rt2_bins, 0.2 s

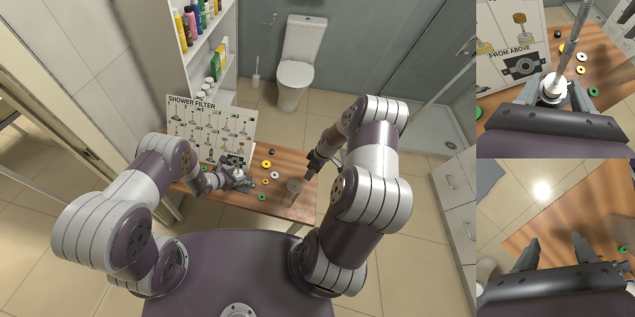R 432 -321 90, 0 0 -100, -77 64 0, 64. L 422 3 92, 54 -58 -61, -73 -68 0, 58. Base. Head 0 56. Camera 14 -2 818, 56 0 -83, 0 -100 0

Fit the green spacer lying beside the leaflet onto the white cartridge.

0 128 128 128 128 128 128 82 116 148 145 128 128 130 115 128 128 128 128 128
